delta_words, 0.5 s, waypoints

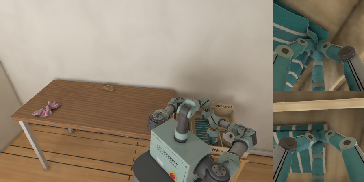R 597 1132 954, 19 98 3, -69 15 -71, 0, tips 0 -6 147, 6 4 148, -10 4 146. L 645 1132 1201, 33 94 13, 57 -30 77, 0, tips 0 5 147, 9 -9 148, -6 -4 148. Base. Camera 1880, -1 55 83, 100 2 0

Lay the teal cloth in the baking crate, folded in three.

R right 8 down 11 near 2 tipaway 0 open 9t500516491i479488485m519490487 L right 7 down 12 near 1 tipaway 0 open 13t500482490i479515486m521512485 B500500500
